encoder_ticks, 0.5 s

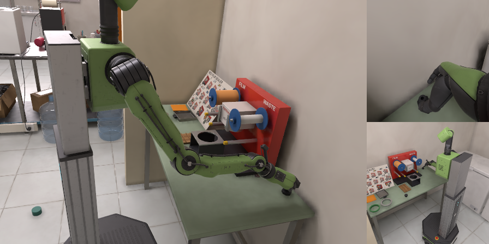R joints 24 24 63 -34 81, 676 -414 72, 65 24 -72, 41 -91 6, 36, tips 15 12 124, 15 82 125, 7 44 74, -10 40 66. Torso joints 701. Base. Camera -186 -987 775, 45 78 -44, 88 -46 8
2317,2321,2760,1665,2970,36,15,12,124,15,82,125,7,44,74,-10,40,66,701,0,0,2048

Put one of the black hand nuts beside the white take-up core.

2333,2315,2738,1654,3003,36,15,11,124,15,82,125,7,44,74,-10,40,66,701,0,0,2048
